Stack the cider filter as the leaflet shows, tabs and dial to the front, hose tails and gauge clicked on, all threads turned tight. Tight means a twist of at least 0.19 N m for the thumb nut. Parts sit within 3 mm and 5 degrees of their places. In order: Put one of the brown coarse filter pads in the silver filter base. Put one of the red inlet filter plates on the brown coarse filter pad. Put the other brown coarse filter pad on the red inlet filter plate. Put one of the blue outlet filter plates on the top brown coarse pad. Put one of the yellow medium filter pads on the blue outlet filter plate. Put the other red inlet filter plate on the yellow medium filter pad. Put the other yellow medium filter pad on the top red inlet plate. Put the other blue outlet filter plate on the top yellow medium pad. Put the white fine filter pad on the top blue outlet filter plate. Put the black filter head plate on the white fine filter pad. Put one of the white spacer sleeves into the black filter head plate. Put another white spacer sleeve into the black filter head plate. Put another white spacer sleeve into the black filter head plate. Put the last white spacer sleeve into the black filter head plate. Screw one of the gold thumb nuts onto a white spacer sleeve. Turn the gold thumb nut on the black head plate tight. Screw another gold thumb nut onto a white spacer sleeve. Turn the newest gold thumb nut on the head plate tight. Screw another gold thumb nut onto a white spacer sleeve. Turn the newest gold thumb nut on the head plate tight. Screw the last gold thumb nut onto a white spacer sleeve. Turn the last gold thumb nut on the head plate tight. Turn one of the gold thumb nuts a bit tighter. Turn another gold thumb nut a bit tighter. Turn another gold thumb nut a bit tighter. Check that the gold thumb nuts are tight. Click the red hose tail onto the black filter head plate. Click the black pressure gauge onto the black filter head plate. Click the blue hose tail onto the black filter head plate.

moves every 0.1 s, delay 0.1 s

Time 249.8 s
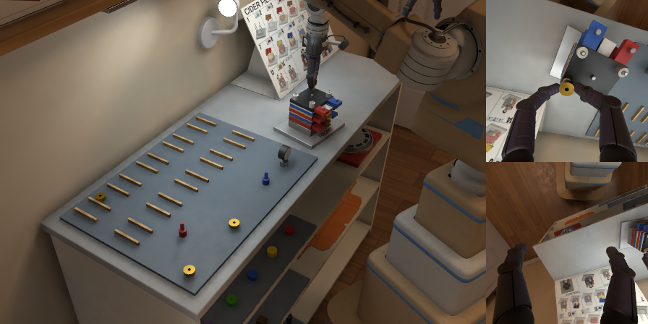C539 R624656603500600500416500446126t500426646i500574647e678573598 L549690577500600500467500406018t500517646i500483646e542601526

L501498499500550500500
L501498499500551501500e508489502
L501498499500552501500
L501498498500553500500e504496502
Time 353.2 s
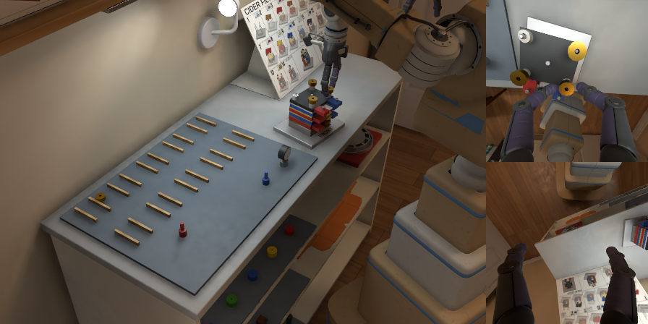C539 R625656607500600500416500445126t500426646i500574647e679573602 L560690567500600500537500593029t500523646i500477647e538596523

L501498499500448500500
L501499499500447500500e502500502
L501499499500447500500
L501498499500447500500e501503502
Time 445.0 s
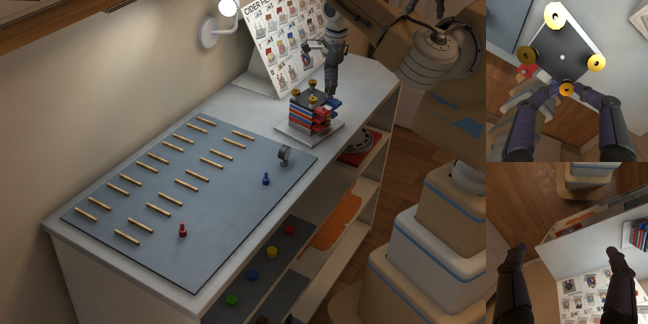C539 R626656603500600500415500447126t500426646i500574647e680573597 L560690567500600500494500600017t500517646i500483646e540594522

L501498499500524500500
L501498499500543500500
L501498499500532500500
hold
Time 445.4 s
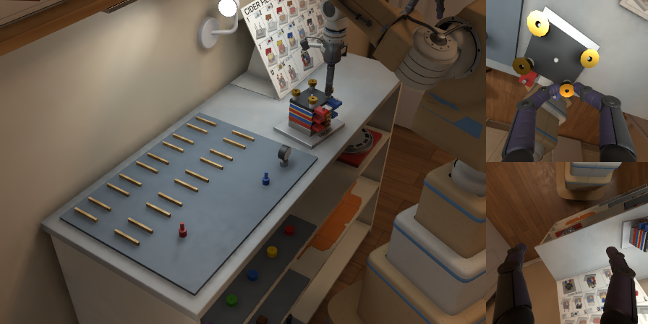C539 R626656603500600500415500447126t500426646i500574647e680573597 L559690567500600500531500595016t500517646i500484646e541593523

hold
hold
Lt500489496i500516494
Lt500499500i500501500
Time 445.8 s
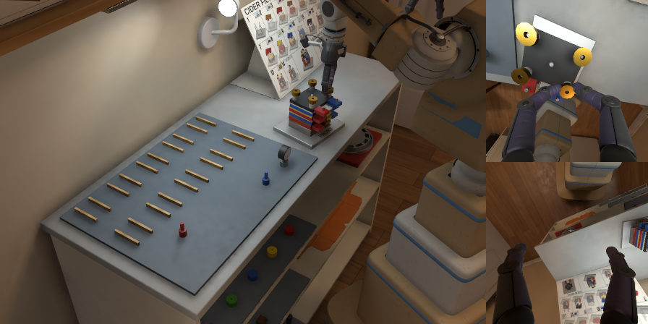C539 R626656603500600500415500447126t500426646i500574647e680573597 L559690567500600500535500594016t500517646i500484646e541592522

Lt500502500i500498500
Lt500504500i500496500
Lt500506499i500494499
Lt500506500i500494500
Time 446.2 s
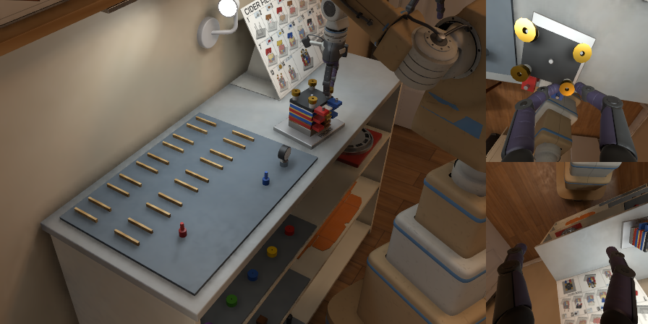C539 R626656603500600500415500447126t500426646i500574647e680573597 L560690567500600500535500594024t500521646i500480646e541592522

Lt500503500
hold
Li500499500
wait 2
L500491499
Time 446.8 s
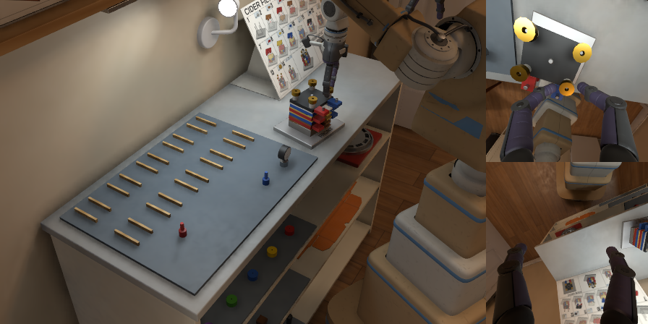C539 R626656603500600500415500447126t500426646i500574647e680573597 L560690567500600500535500594033t500525646i500475646e541593523

L500483499501497500500
L499484501501482500500
L496489503500466500500
L495494504499456500500
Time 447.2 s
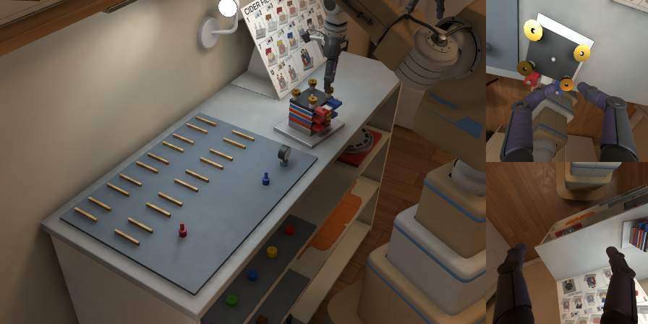C539 R626656603500600500415500447126t500426646i500574647e680573597 L559685567500600501524499597033t500525646i500475646e540590521

L495497504500452500500e500508504
L496499504500451500500e500508504
L495499504500451500500e500509504
L495498505500451500500e500509504
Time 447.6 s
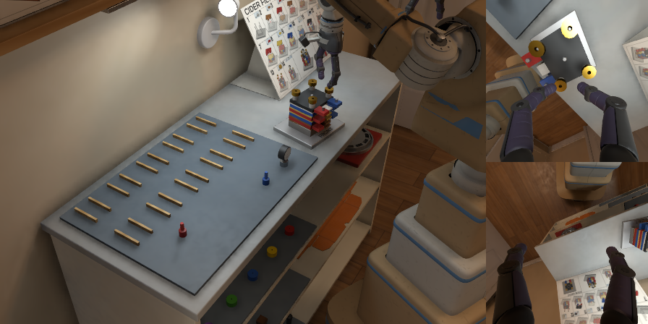C539 R626656603500600500415500447126t500426646i500574647e680573597 L557684569500600500455500590033t500525646i500475646e540593521

L495499504500451500500e501508505
L495499504500451500500e503502504
L495499504500451501500
L495498504500450501500e504503505
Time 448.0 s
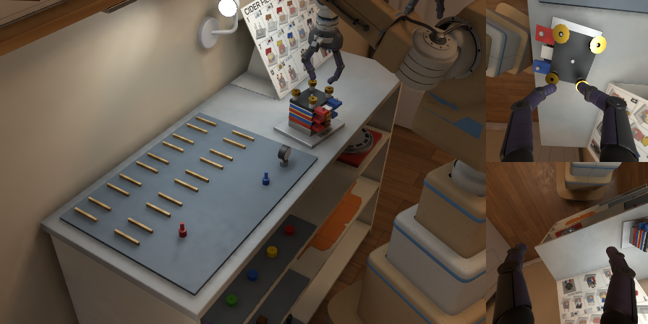C539 R626656603500600500415500447126t500426646i500574647e680573597 L554684572500600500407500536033t500525646i500475646e539595522

L495499504500451500500e503503504
L495499505501451500500e504501504
L495499504500450500500e504503504
L495498504500452500500e504503504
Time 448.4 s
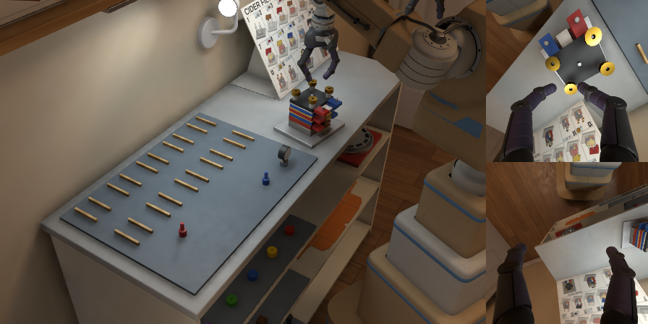C539 R626656603500600500415500447126t500426646i500574647e680573597 L552684574500600500407500463033t500525646i500475646e540596524

L496499504500455500500e504503504
L497498503500465500500
L498499501500478500500
L499499500501490500500
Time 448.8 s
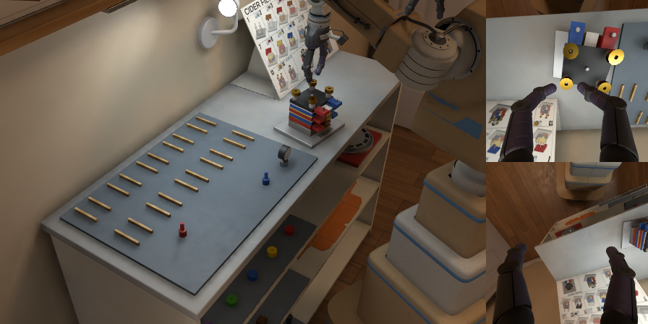C539 R626656603500600500415500447126t500426646i500574647e680573597 L550684576500600499448500414033t500525646i500475646e542597525

hold
L501498498500499501500
hold
hold
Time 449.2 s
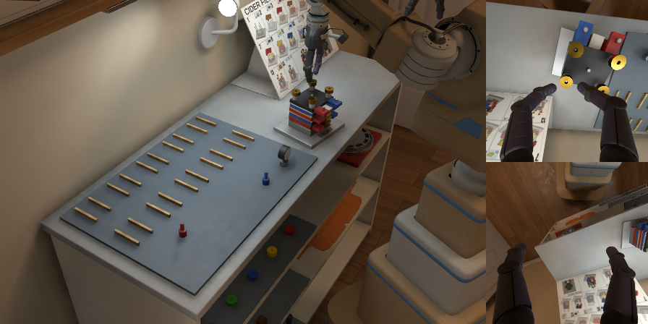C539 R626656603500600500415500447126t500426646i500574647e680573597 L549684576499600500457500410033t500525646i500475646e541598525

L501501499500498500500
L501502499500494500500e503501503
L501504499500489500500
L502505499500487500500e502504503
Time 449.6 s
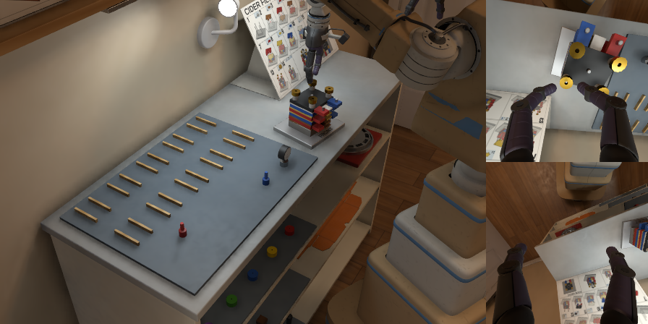C539 R626656603500600500415500447126t500426646i500574647e680573597 L549685576499600500461499408033t500525646i500475646e542598525

L502506499501487500500e501505503
L501505499501490500500e501505503
L500506499500494500500
L501507499
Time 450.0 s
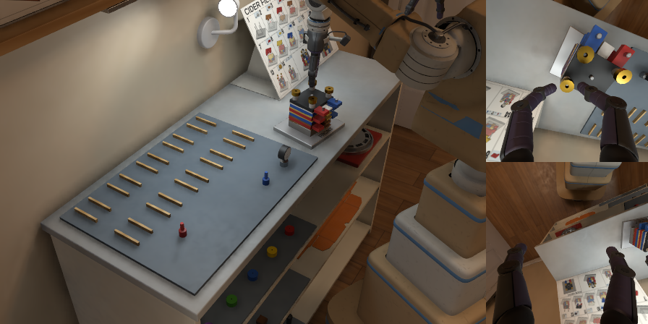C539 R626656603500600500415500447126t500426646i500574647e680573597 L549688577499600500479500402033t500525646i500475646e542600526

L501505499
hold
hold
Lt500495500i500504500
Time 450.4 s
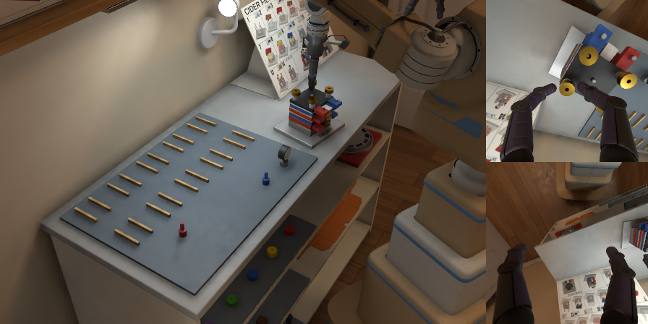C539 R626656603500600500415500447126t500426646i500574647e680573597 L549690577499600500480499402033t500525646i500475646e541601526

hold
Lt500495500i500504500
Lt500495500i500504500
Lt500495500i500504500
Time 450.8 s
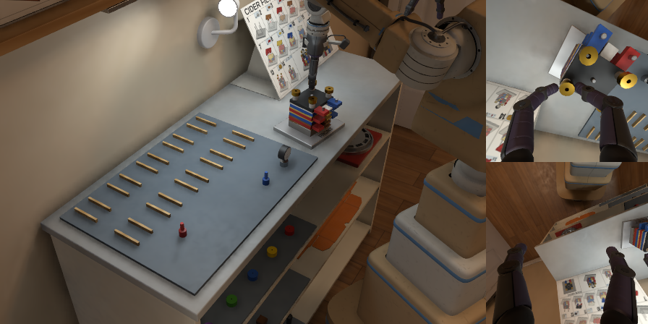C539 R626656603500600500415500447126t500426646i500574647e680573597 L549690577499600500480500402024t500520646i500479646e541601526

Lt500501500i500504500
Lt500499499i500500501
Lt500491496i500511496
Lt500482493i500522490
Lt500477490i500530484
Li500529485
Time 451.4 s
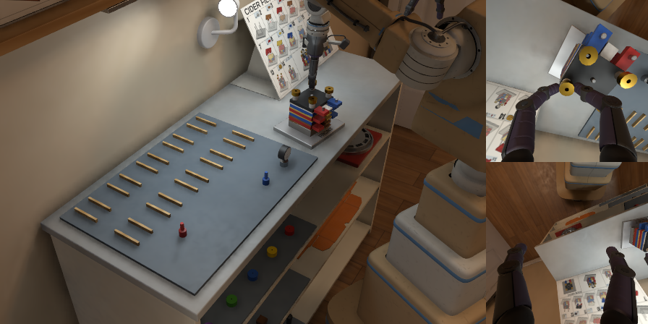C539 R626656603500600500415500447126t500426646i500574647e680573597 L549690577499600500480500402018t500517646i500482646e541601526

hold
hold
L501498499500521500500i500529486
L501498499500543500500
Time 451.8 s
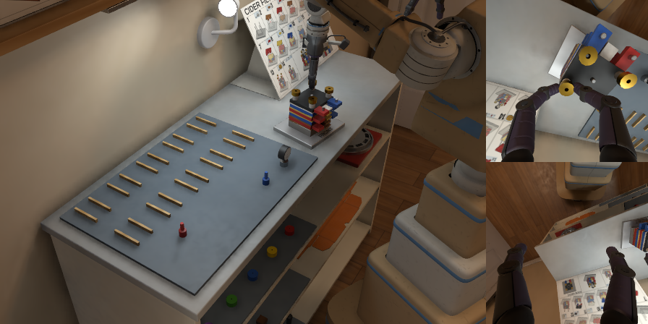C539 R626656603500600500415500447126t500426646i500574647e680573597 L549690577499600500480500402017t500516645i500483646e541601526

L501498499500550500500
L502498499500552500500
L502498499500551500500
L502498499500550500500
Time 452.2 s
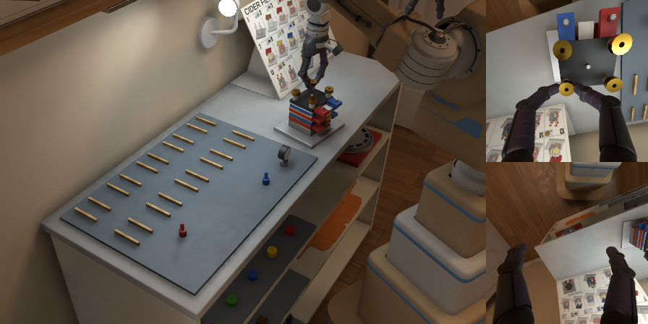C539 R626656603500600500415500447126t500426646i500574647e680573597 L549690577499600500421500438017t500516645i500483646e543598526

L502498499500550500500e502499501
L502498499500548500500
L502498499500529500500
L502498499500510500500
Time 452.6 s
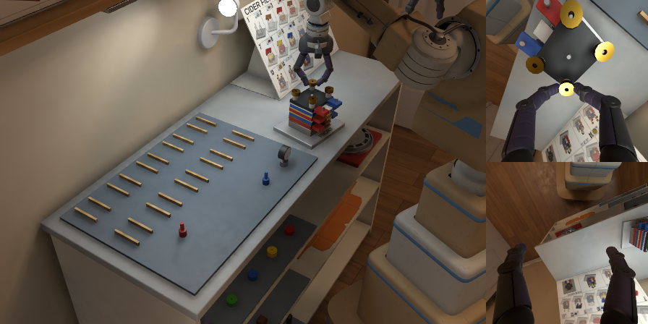C539 R626656603500600500415500447126t500426646i500574647e680573597 L549690577500600500401500513017t500516645i500483646e544596526

hold
hold
L502498499500522500500e500504501
L502498499500541500500e498507501
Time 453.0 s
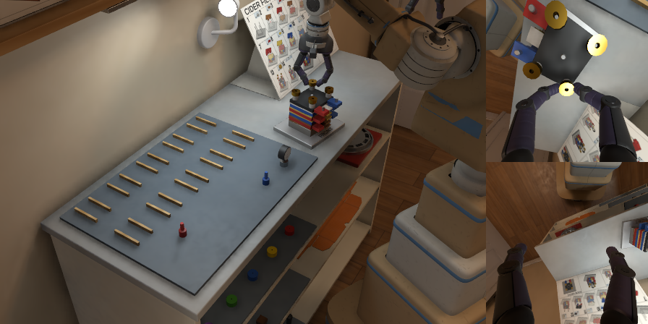C539 R626656603500600500415500447126t500426646i500574647e680573597 L549690577500600500402500521017t500516646i500483646e544596526

L501498498500532500500
hold
hold
hold
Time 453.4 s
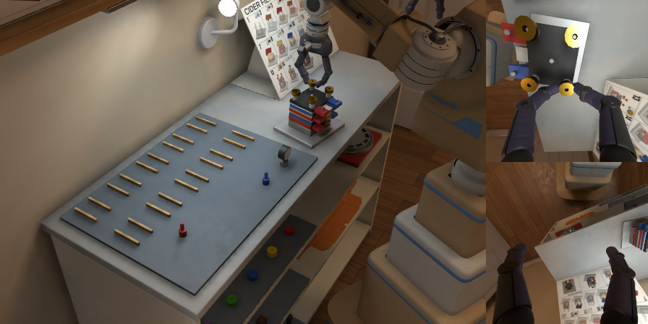C539 R626656603500600500415500447126t500426646i500574647e680573597 L549690577500600500416500555017t500516645i500483646e543597526

L502498499500523500500
L502498499500542500500e503500502
L501497498500530500500
L501498498500511500500
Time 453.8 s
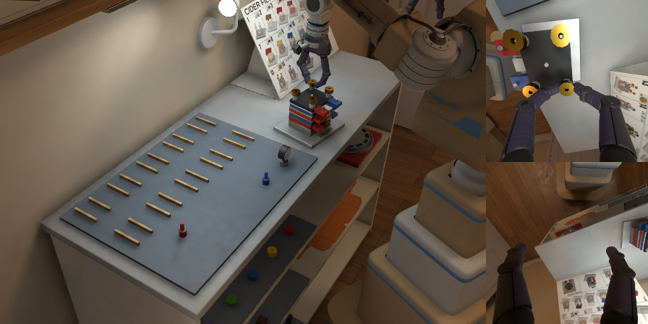C539 R626656603500600500415500447126t500426646i500574647e680573597 L549690577500600500437500578017t500516645i500483646e543596526

hold
hold
L501498498500522500500e501503502
L501498498500542500500
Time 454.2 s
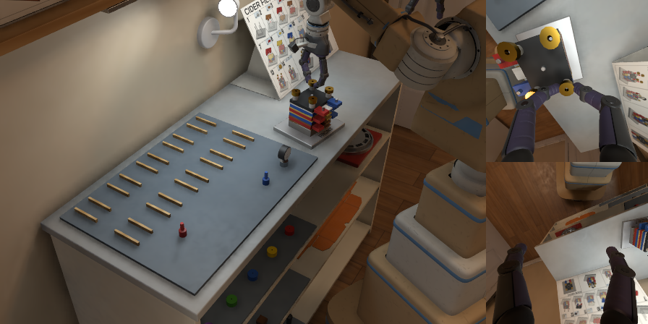C539 R626656603500600500415500447126t500426646i500574647e680573597 L549690577500600500445500584017t500516646i500483646e543596526

L501498498500531500500
hold
hold
hold
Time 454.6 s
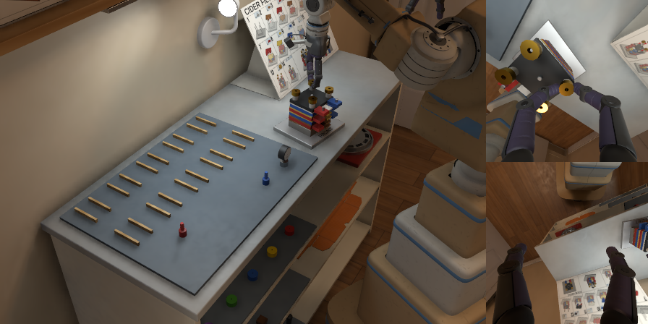C539 R626656603500600500415500447126t500426646i500574647e680573597 L549690577500600500483500599017t500516645i500483646e544595526

L501497498500523500500e500504502
L501497498500542500500e499506502
L501498498500531500500
L501498498500511501500
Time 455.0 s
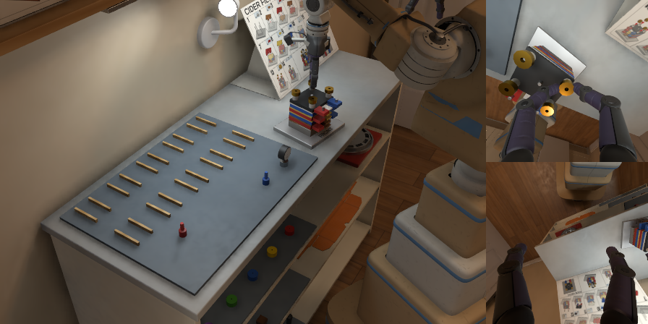C539 R626656603500600500415500447126t500426646i500574647e680573597 L549690577501600500514500599017t500516646i500483646e543596526

hold
hold
L500498498500523500500e501503502
L500498498500542500500
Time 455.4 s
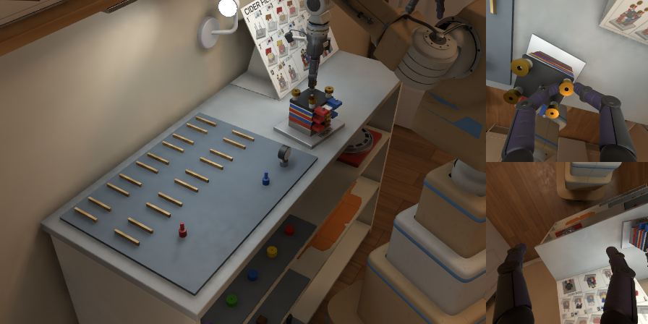C539 R626656603500600500415500447126t500426646i500574647e680573597 L549690577500600500523500597017t500517646i500483646e543596526

L501499498500531500500
L503499497
L504498497500503500500t500478489i500527487
hold
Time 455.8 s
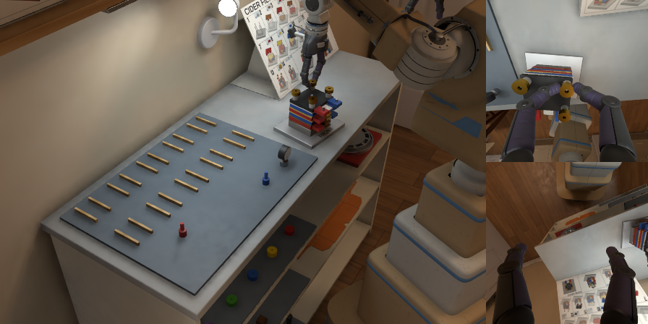C539 R626656603500600500415500447126t500426646i500574647e680573597 L549690577500600500560500580017t500517646i500483646e544595526

Lt500483493i500521491
Lt500494498i500508498
Lt500501500i500499500
Lt500503500i500497500
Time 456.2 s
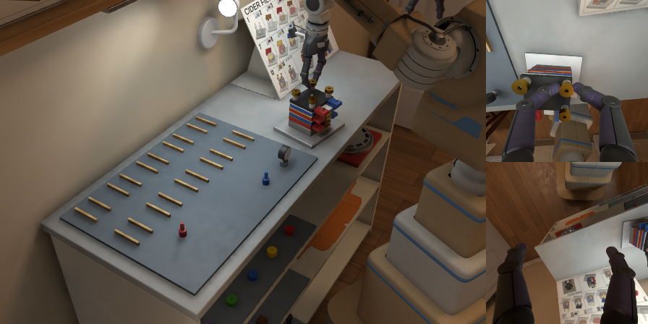C539 R626656603500600500415500447126t500426646i500574647e680573597 L549690577500600500561500579019t500518646i500482646e544595526

Lt500505500i500496500
Lt500507500i500494500
L500499499t500505500
Li500497500
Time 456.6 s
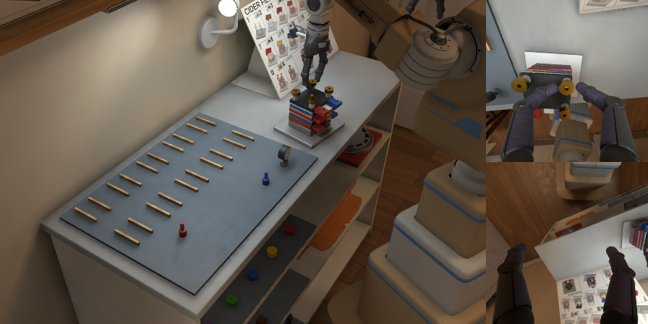C539 R626656603500600500415500447126t500426646i500574647e680573597 L550690577500600500561500580030t500524646i500477646e544595526

hold
hold
L501491499
L501484498500497500500
L500484495500485500500
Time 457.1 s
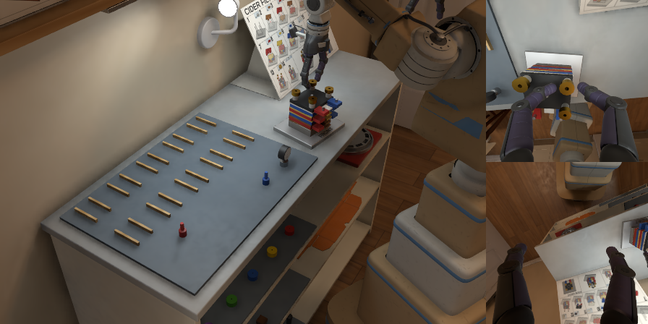C539 R626656603500600500415500447126t500426646i500574647e680573597 L549688577500600500560500580033t500525646i500475647e544593525

L499489492500472500500
L500494490500462500500
L500497488500456499500
L500498488500453499500
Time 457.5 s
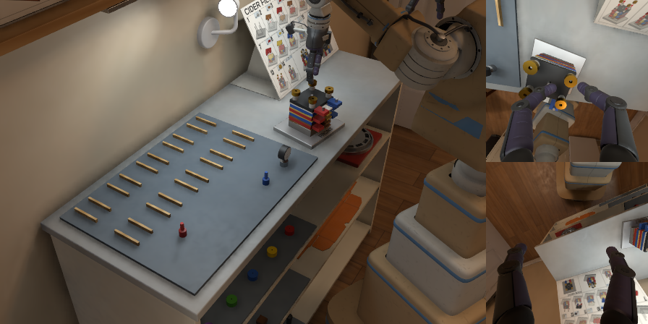C539 R626656603500600500415500447126t500426646i500574647e680573597 L549684574500600500527500596033t500525646i500475647e541593523

L500499488499452500500
L500499488499452500500e495502496
L500499488500454500500e494501494
L500498488500453500500e494500494
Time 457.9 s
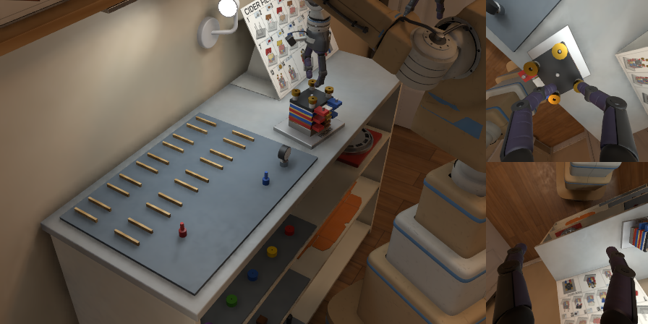C539 R626656603500600500415500447126t500426646i500574647e680573597 L549684569500600500458500591033t500525646i500475647e536596519

L499499488500453500500e495499494
L499499488500452500500e495500494
L500499488500453500500e495500494
L500498489500453499500e495500494
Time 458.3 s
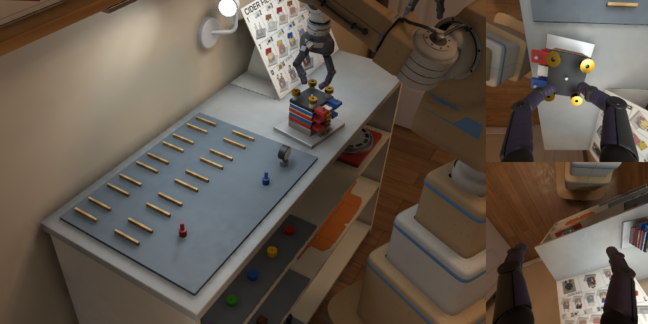C539 R626656603500600500415500447126t500426646i500574647e680573597 L548684565500600501409499541033t500525646i500475647e533595516

L500498488500452499500e497498495
L500499488499453500500e497498495
L500499488499453500500e495503495
L500499489500453500500e496499494
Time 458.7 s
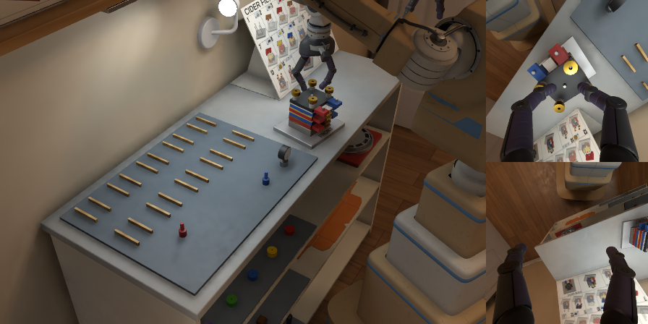C539 R626656603500600500415500447126t500426646i500574647e680573597 L548684560499600500404500472033t500525646i500475647e531594512

L500499489500453500500e496499494
L500498489500455500500e495502494
L500498489500457499500e495501493
L500498492500468499500e499497496
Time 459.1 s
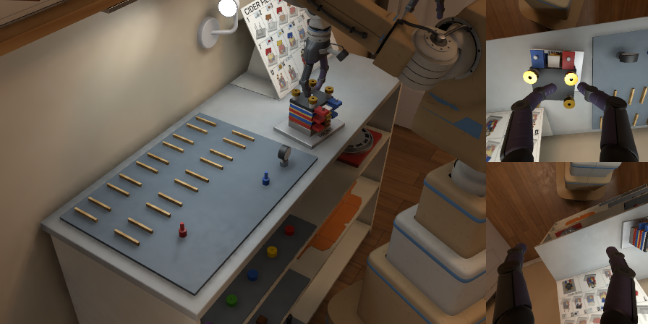C539 R626656603500600500415500447126t500426646i500574647e680573597 L547684555499600500445500417033t500525646i500475647e528594509

L501499494500479500500e500497498
L502499497500490500500
hold
hold
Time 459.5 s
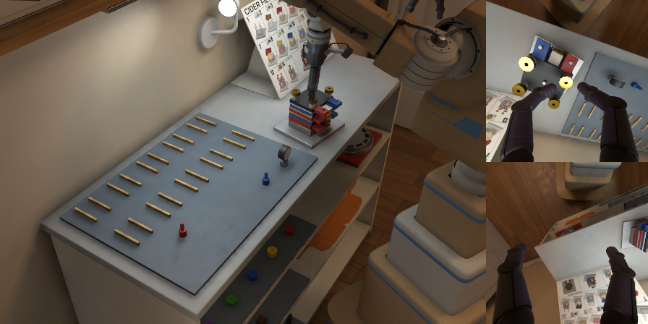C539 R626656603500600500415500447126t500426646i500574647e680573597 L547684553500600500476500403033t500525646i500475647e528593507

hold
L501505499500498500500
L501511500500495500500
L501513500
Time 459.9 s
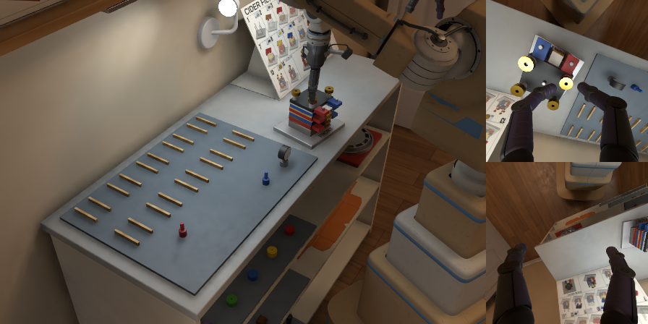C539 R626656603500600500415500447126t500426646i500574647e680573597 L547686553500600500479500402033t500525646i500475647e527594507

L501511500
L501505499
hold
L502499499
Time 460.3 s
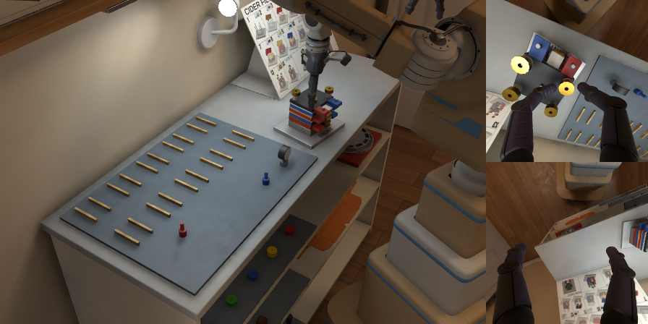C539 R626656603500600500415500447126t500426646i500574647e680573597 L547690553500600500481500402033t500525646i500475647e527597509

Lt500495500i500505500
hold
Lt500495500i500505500
Lt500495500i500505500
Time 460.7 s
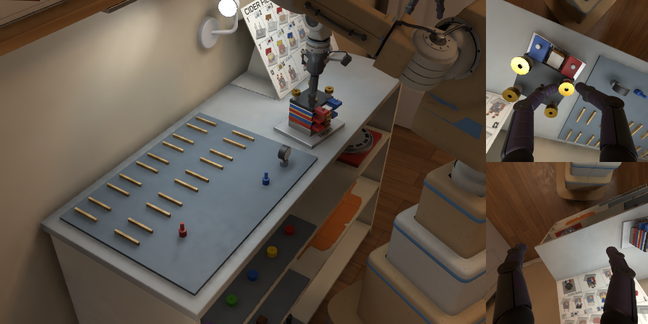C539 R626656603500600500415500447126t500426646i500574647e680573597 L547690553500600500481500402025t500521646i500479647e527597508

Lt500495500i500505500
Lt500495500i500501500
Lt500496498i500507497
Lt500488495i500519492
Lt500481490i500530485
Lt500480490i500531484
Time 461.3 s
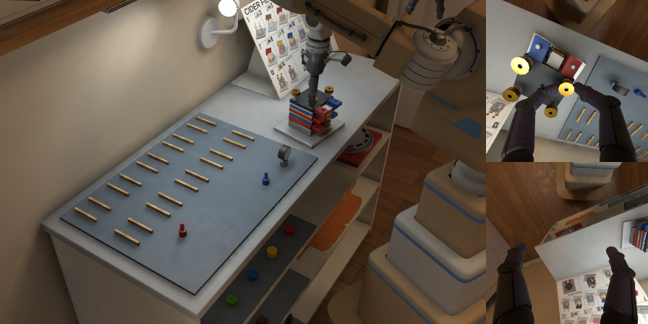C539 R626656603500600500415500447126t500426646i500574647e680573597 L547690553500600500481500402018t500517646i500482646e527597508

Lt500479490
Lt500480491i500530485
hold
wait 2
L501498500500521501500
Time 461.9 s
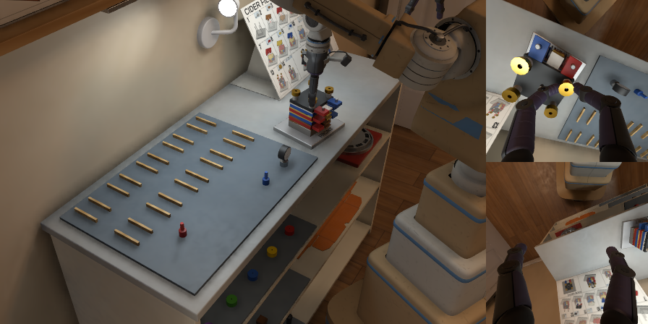C539 R626656603500600500415500447126t500426646i500574647e680573597 L547690553500600500481500402017t500516645i500483646e527597508

L501498500500542501500
L501497500500549500500e504492502
L501498499500551500500
L501498499500552500500
